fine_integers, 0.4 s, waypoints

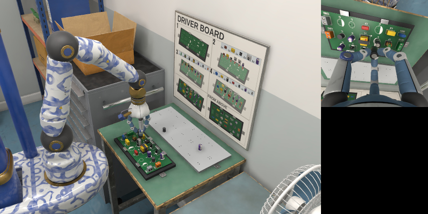R 393 66 99, 1 1 -100, 17 99 1, 18, tips 0 -18 146, 14 8 147, -15 8 147. Base. Camera 92 -901 879, 32 77 -55, 92 -38 -1
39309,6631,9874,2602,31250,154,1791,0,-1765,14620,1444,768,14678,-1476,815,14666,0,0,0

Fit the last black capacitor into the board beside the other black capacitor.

35334,6440,6966,-7048,30613,92,336,0,-1534,14540,948,576,14461,-993,572,14453,1,9,0
